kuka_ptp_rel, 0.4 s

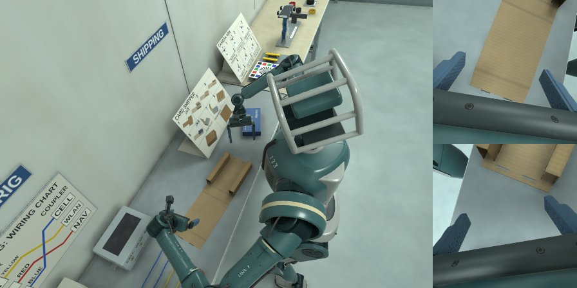R joints 67 83 -96 106 117 -63 -99, 314 -322 77, -17 54 -82, 95 30 0, 110. L joints 57 50 -64 94 -80 74 117, 463 167 133, -8 -56 -83, -99 15 0, 110. Torso joints 436. Base. Camera 93 555 1168, 25 -58 -77, -96 -24 -12

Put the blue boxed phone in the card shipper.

R: PTP_REL {A1 0.06, A2 -0.54, A3 0.03, A4 -0.42, A5 -0.03, A6 -0.18, A7 0.30}
R: GRIP(110.0)
L: PTP_REL {A1 0.00, A2 -0.26, A3 -0.07, A4 -0.64, A5 -0.04, A6 0.03, A7 -0.41}
SET_base({forward -62.0, left -4.8, turn_left -8.91})
